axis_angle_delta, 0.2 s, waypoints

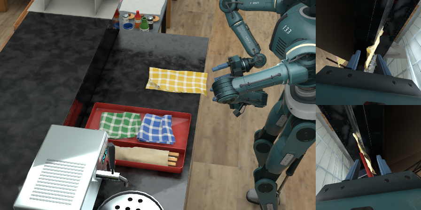R 371 -68 9, 92 30 -26, -27 0 -96, 49. L 370 71 5, 91 -32 -27, 28 -1 96, 47. Base. Camera 407 1663 1359, 10 -74 -67, -99 -14 1

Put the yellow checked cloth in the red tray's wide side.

right position: 0.1 0.1 0.0
left position: 0.0 0.0 0.0; rotation: -0.95 0.07 0.30 0.1
